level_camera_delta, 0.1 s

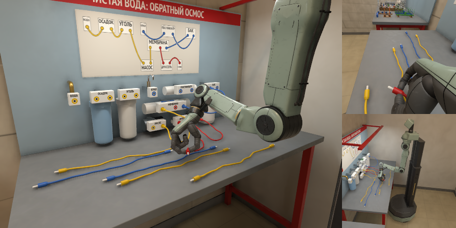R 64 341 727, 19 88 -44, -98 17 -7, 2, tips 21 41 127, 25 69 130, 8 54 76, -13 52 67. Base. Camera 396, 0 24 97, 100 1 0

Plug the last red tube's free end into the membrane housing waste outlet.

R498480546520513479498t503508497i501492496m500499501r500500500 B500500500
